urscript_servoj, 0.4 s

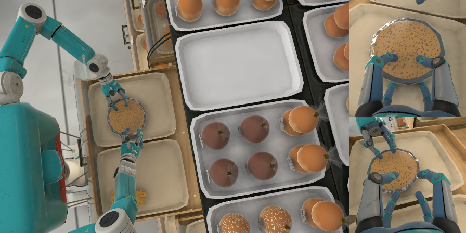R joints 104 13 -131 101 138 27 109, 388 97 86, 18 77 -61, 59 -58 -56, 53, tips 0 -33 123, 33 0 123, 0 33 123, -33 0 123. L joints 14 73 -49 115 -80 31 -102, 341 254 31, 22 -70 -68, -54 -67 52, 51, tips 0 31 124, 34 0 123, 0 -34 123, -32 0 123. Torso joints 594. Camera 530 -70 1310, 4 17 -98, 99 -17 1
servoj([1.8161, 0.2219, -2.2913, 1.7648, 2.4092, 0.4774, 1.9095]) # right
rq_move(149) # right
set_thumb([0.000, -0.033, 0.123]) # right
set_index([0.033, 0.000, 0.123]) # right
set_middle([0.000, 0.033, 0.123]) # right
set_ring([-0.033, 0.000, 0.123]) # right
servoj([0.2497, 1.2713, -0.8580, 2.0106, -1.3930, 0.5345, -1.7883]) # left
rq_move(151) # left
set_thumb([0.000, 0.031, 0.124]) # left
set_index([0.034, 0.000, 0.123]) # left
set_middle([0.000, -0.034, 0.123]) # left
set_ring([-0.032, 0.000, 0.123]) # left
set_torso([0.594])

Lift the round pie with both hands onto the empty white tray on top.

servoj([1.8151, 0.2236, -2.2922, 1.7666, 2.4082, 0.4788, 1.9084]) # right
rq_move(148) # right
servoj([0.2513, 1.2696, -0.8589, 2.0088, -1.3937, 0.5361, -1.7877]) # left
rq_move(255) # left
set_thumb([0.000, 0.001, 0.108]) # left
set_index([-0.007, 0.000, 0.101]) # left
set_middle([0.000, 0.007, 0.101]) # left
set_ring([0.007, 0.000, 0.100]) # left
